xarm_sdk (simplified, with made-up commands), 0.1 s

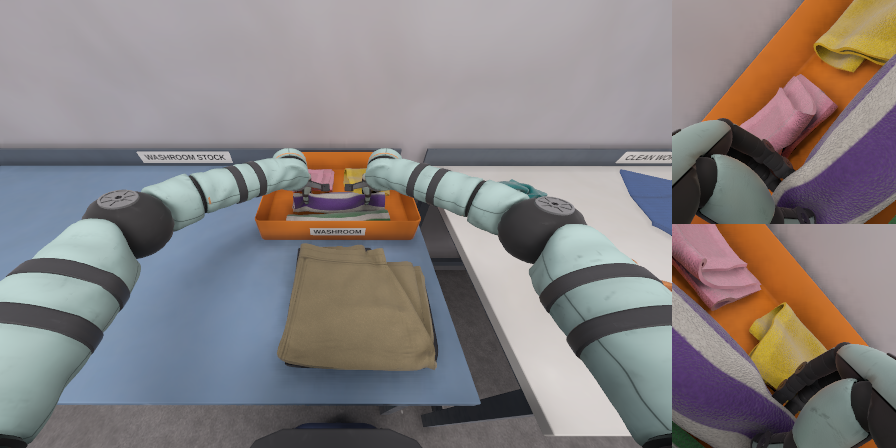R 731 -94 850, 7 0 -100, 100 0 7, 21, tips 13 22 105, 17 55 105, 4 55 106. L 730 89 852, 7 0 -100, -100 0 -7, 18, tips 12 -23 105, 18 -53 106, 3 -53 105. Base. Head 0 34. Camera 192 0 1297, 69 0 -72, 0 -100 0
right.set_servo_cartesian([731.2, -93.7, 850.2, 176.0, -0.1, 90.2])
right.set_gripper_position(217)
right.move_thumb(12.8, 22.0, 104.8)
right.move_index(17.4, 55.2, 104.9)
right.move_middle(3.6, 55.2, 105.6)
left.set_servo_cartesian([730.4, 89.0, 851.8, -175.7, 0.1, -89.8])
left.set_gripper_position(186)
left.move_thumb(12.2, -22.9, 104.9)
left.move_index(17.8, -53.2, 105.5)
left.move_middle(3.2, -53.2, 105.4)
base.move(0.0, 0.0, 0.0)
head.move(0.0, 34.3)

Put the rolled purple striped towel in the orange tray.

right.set_servo_cartesian([731.2, -93.5, 850.0, 176.0, 0.0, 90.2])
right.set_gripper_position(238)
right.move_thumb(12.8, 20.0, 104.8)
right.move_index(17.4, 59.2, 105.9)
right.move_middle(3.6, 59.2, 105.6)
left.set_servo_cartesian([730.2, 89.0, 850.9, -175.8, 0.1, -89.8])
left.set_gripper_position(203)
left.move_thumb(12.2, -20.9, 104.9)
left.move_index(17.8, -57.2, 105.5)
left.move_middle(3.2, -57.1, 105.4)
base.move(0.0, -0.2, 0.0)
head.move(0.0, 34.2)
